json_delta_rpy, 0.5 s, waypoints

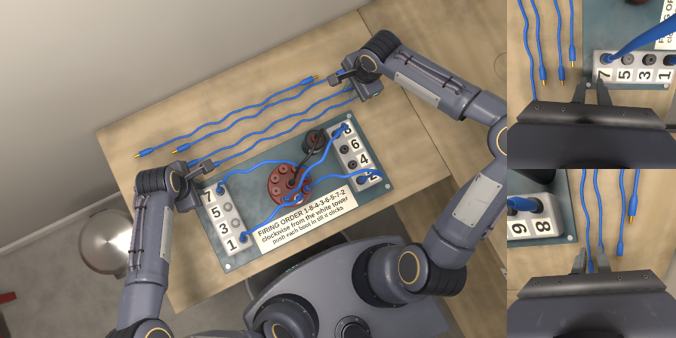R 524 -280 74, 0 5 -100, 100 1 0, 19. L 468 188 88, -2 -23 -97, -100 7 0, 19. Base. Camera 296 116 1138, 14 -7 -99, -44 -90 0

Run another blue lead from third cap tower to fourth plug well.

{"right": {"position": {"x": 53.9, "y": -18.9, "z": -7.0}, "rotation": {"roll": -30.9, "pitch": 0.2, "yaw": -0.5}}, "left": {"position": {"x": 97.7, "y": -1.0, "z": -15.7}, "rotation": {"roll": 34.4, "pitch": -2.2, "yaw": 2.5}}, "base": {"forward": -0.2, "left": -0.1, "turn_left": 0.0}}
